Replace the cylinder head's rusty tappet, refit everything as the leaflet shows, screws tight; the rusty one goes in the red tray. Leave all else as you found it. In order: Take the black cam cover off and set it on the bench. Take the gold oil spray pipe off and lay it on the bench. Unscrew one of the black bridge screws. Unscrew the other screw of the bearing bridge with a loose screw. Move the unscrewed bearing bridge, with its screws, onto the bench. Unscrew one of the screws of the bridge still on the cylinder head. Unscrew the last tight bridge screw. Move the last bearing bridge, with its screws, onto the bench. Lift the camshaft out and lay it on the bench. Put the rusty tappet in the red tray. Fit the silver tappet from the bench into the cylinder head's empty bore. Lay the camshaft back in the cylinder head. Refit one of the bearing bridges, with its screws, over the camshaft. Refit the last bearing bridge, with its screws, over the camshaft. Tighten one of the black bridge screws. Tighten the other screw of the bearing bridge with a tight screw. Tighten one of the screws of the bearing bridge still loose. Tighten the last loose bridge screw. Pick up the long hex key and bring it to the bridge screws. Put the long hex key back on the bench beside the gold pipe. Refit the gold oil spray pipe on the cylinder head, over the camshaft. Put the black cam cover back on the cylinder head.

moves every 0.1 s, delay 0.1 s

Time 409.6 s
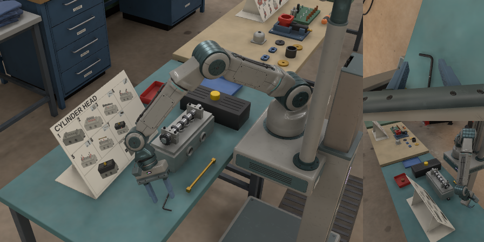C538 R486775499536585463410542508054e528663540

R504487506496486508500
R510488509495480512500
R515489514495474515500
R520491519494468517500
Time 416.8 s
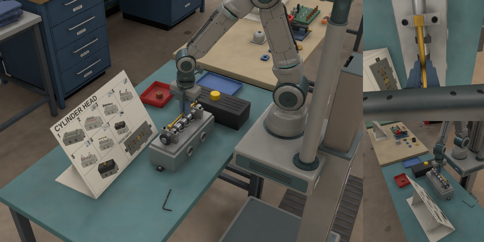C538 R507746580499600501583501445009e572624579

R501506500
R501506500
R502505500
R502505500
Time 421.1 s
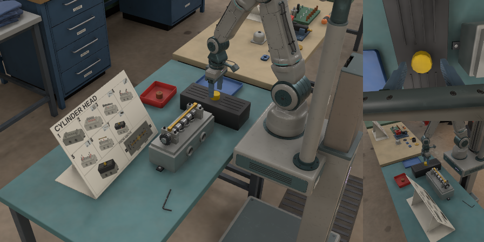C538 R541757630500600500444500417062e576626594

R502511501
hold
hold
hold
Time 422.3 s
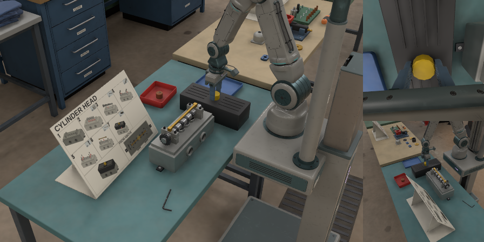C538 R541762631500600500444500417041e574627597

hold
R501501500
hold
hold
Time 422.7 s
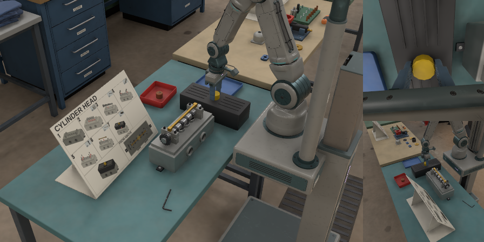C538 R541762631500600500444500417041e574627596

hold
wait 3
R502502499
hold
hold
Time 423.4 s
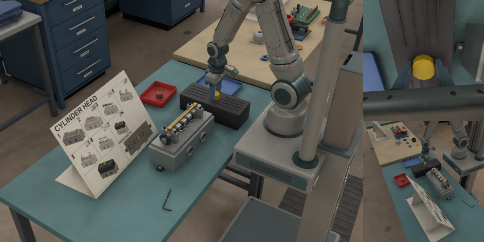C538 R541762631500600500444500417041e574627596

R502490499
R501478499
R500465499500499500500
R500456497500497500500
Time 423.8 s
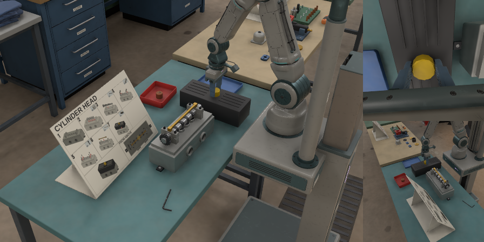C538 R541756631500600500444500417041e577625593

R498453495500495500500
R496455492501493501500
R494458488501491501500
R492461486500490500500
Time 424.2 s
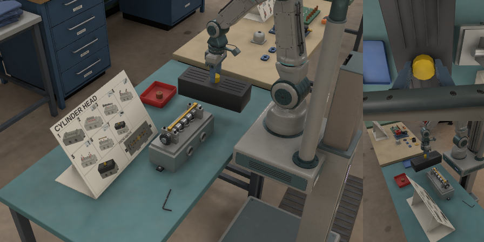C538 R539736628500600500452500412041e590620581

R490465483500489500500
R488469481500488500500
R487474478500487500500
R485478476500486500500
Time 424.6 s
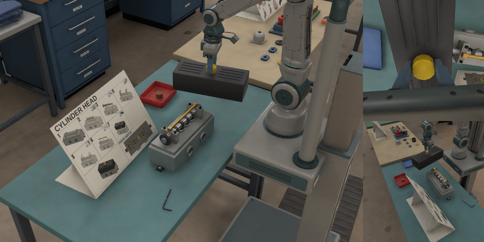C538 R534721620500600500468500405041e598618574

R483482474499483501500
R482486472499481501500
R479489470500478500500
R476492466500474500500
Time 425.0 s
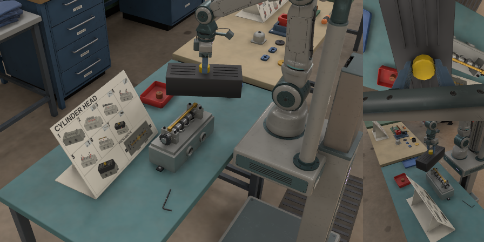C538 R525714607500600500495500400041e600618571

R473495458499468500500
R471498453499464501500
R473502456500464501500
R477506462500466501500
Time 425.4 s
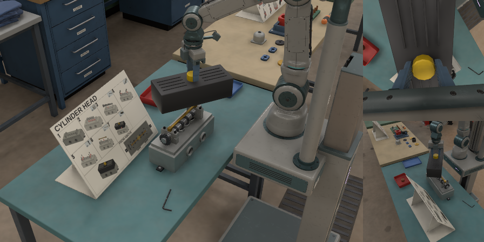C538 R512712589500600500544500410041e596619571

R483511471500470501500
R488516479500474500500
R495523489500481500500
R499528495499488501500
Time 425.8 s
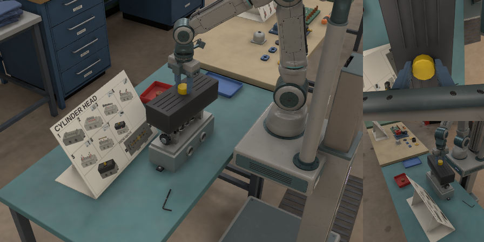C538 R505718577500600500578500438041e588620572

R501532499499494500500
R502532501500498500500
R501526501
R503518500
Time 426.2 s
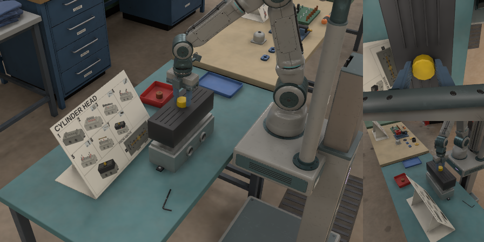C538 R504732576500600500583500444041e580621574

R503509500
hold
hold
hold
hold
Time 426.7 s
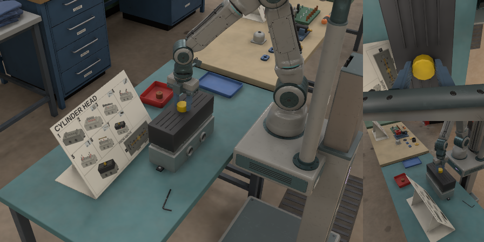C538 R505736576500600500583500444041e577622575

hold
R502498501
hold
R502499501
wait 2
R502500502
R502501504
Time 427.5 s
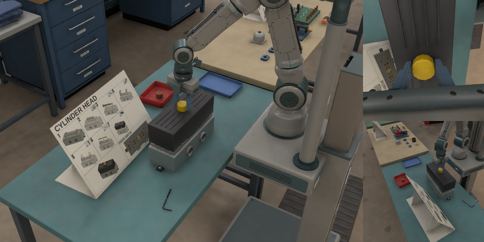C538 R505735576500600500583500444041e577622575

R503502504
R503504503
R502505501
R502505500
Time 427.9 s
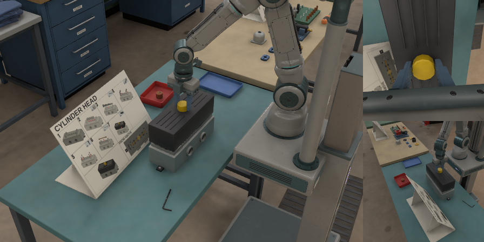C538 R505737578499600500583500444041e577622576

R502505500
R502504500500500500500
R502505500
R502505500
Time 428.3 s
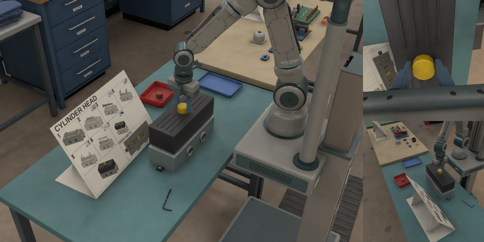C538 R505739578500600500583500444041e575623576

R502505501
R502505501
R502505500
R502499500
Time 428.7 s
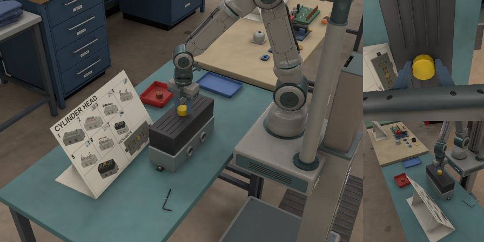C538 R505742578500600500583500444041e573624577

hold
hold
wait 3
R501500501
R501502501
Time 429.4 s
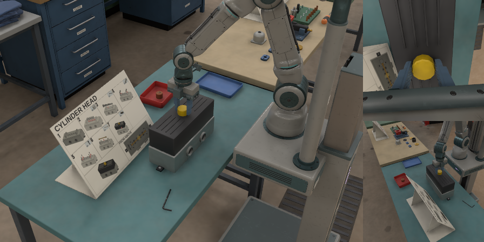C538 R505742578500600500583500444041e573624577

R502504500
R502507500
R502509500
R502511500
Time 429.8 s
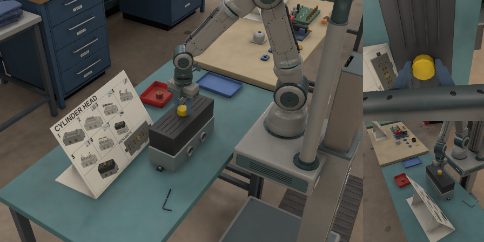C538 R505742578500600500583500444041e573624577

R502513500
hold
R501513500
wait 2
R502507500
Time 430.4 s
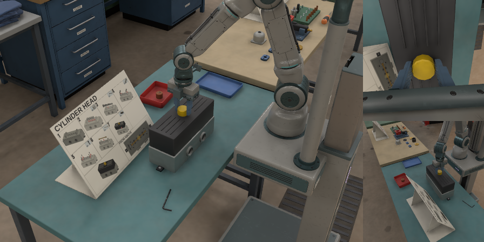C538 R505742578500600500583500444041e573624577

R502502500
R502498500
R502496500
R501495500
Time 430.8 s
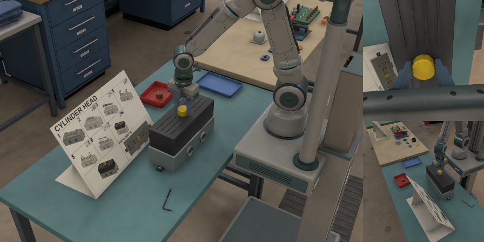C538 R505742578500600500583500444041e574624577

hold
hold
R501498500500500500521
R501499500
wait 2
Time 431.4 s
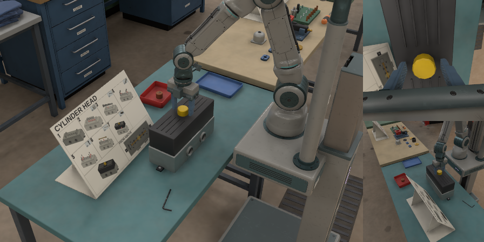C538 R505741578500600500583500444062e573623577

R503502501
hold
hold
hold
R502491500
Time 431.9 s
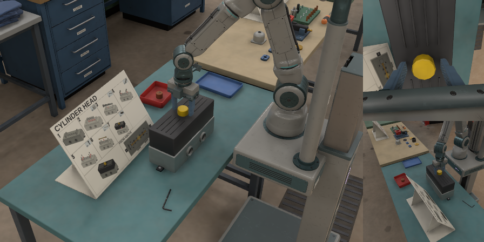C538 R505742578500600500583500444062e573624577

R502482500
R504480500
R507482500
R512479500
